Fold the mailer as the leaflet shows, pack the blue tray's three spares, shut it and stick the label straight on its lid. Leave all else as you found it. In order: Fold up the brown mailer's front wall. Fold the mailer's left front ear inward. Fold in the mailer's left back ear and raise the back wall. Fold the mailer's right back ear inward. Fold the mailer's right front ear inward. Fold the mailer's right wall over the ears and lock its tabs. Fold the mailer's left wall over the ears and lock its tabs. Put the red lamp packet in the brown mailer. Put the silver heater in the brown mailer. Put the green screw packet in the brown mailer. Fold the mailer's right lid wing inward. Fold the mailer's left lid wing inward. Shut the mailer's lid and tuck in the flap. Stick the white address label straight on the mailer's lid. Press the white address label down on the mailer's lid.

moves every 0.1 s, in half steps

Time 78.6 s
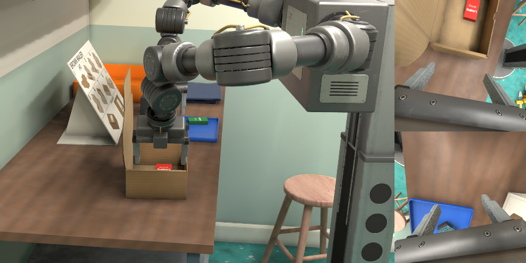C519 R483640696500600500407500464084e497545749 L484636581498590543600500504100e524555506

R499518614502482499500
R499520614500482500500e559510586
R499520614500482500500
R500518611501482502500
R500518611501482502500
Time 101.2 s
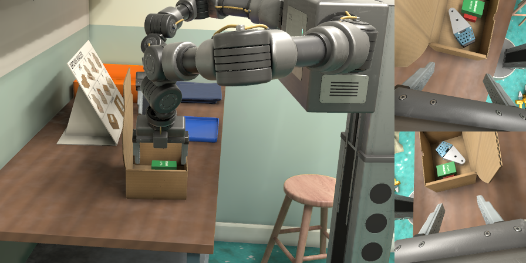C519 R471634674502580440400501497067e505559763 L484635582498590543600500504100e524555506

R390492494476500495500
R390496485479502496497e464512449
R403500473482502497500e459514438
R423502459486500499500 L501500502
R459506452
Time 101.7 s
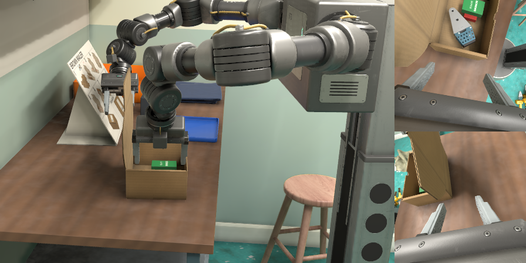C519 R447633670505569427400503497061e497564750 L484636581498590543600500504100e523555506

R488508456497502499500
R503506473500502500500
L502498499
hold
hold
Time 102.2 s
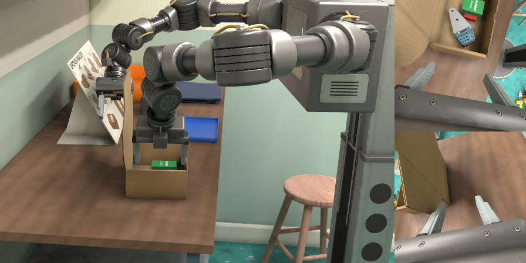C519 R444634663505567426400503497061e495566746 L484636581498590543600500504100e524555506

hold
L501502502
L499506510
R501498502 L498514524
L496528541
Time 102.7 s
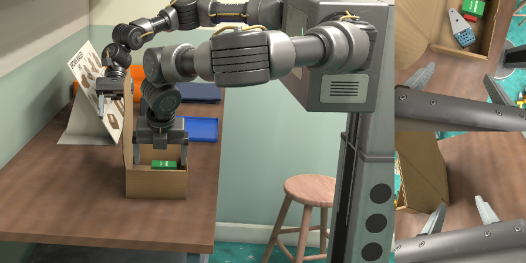C519 R444634663505567426400503497061e495566746 L484637583498590543600500504100e522556508

L497538555
L496534549
L497522534
L500510516
R501500497
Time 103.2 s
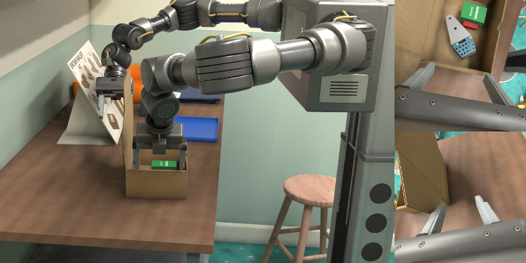C519 R444634663505567426400503497061e495566746 L483644593498591542600500504100e516561514

L502500499500502500500
hold
hold
R501500502
L500502500
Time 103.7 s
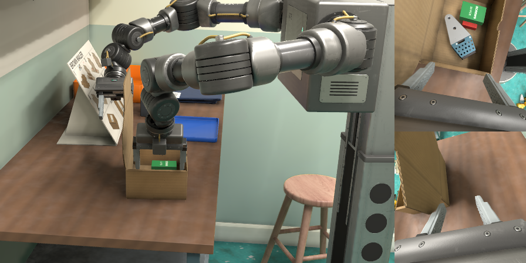C519 R444634663505567426400503497061e495566746 L483644593499591542600500503100e516561514

L498510501
R503498501 L498522501
R513498502498500501500 L498528501
R526498501 L497526499498500501500
R547498501496500500500 L499520498
